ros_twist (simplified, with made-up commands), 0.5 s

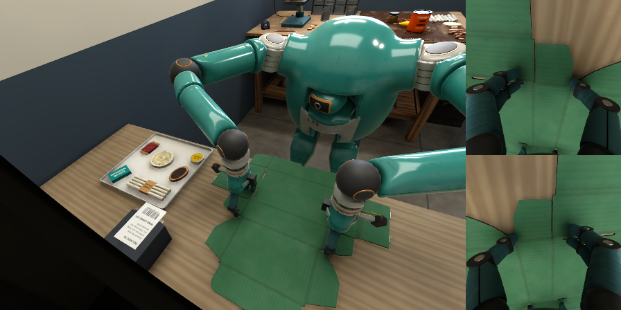R 515 -155 21, -11 1 -99, -99 -1 11, 79, tips 0 -50 146, 12 46 147, -12 46 147. L 515 98 22, -11 0 -99, 99 0 -11, 79, tips 0 50 146, 12 -46 147, -12 -46 147. Base. Camera 869 46 576, -63 -39 -67, -46 88 -8

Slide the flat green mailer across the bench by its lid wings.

right_twist: {linear: {x: -0.020, y: 0.002, z: 0.000}, angular: {x: 0.01, y: -0.01, z: 0.00}}
right_gripper: {position: 0.061}
right_thumb: {thumb_x: 0.000, thumb_y: 0.004, thumb_z: -0.001}
right_index: {index_x: 0.000, index_y: 0.000, index_z: 0.000}
right_middle: {middle_x: 0.000, middle_y: 0.000, middle_z: 0.000}
left_twist: {linear: {x: -0.021, y: 0.002, z: 0.000}, angular: {x: -0.01, y: 0.00, z: -0.01}}
left_gripper: {position: 0.073}
left_thumb: {thumb_x: 0.000, thumb_y: -0.004, thumb_z: 0.000}
left_index: {index_x: 0.000, index_y: 0.000, index_z: 0.000}
left_middle: {middle_x: 0.000, middle_y: 0.000, middle_z: 0.000}
cmd_vel: {linear: {x: 0.000, y: 0.000}, angular: {z: 0.000}}
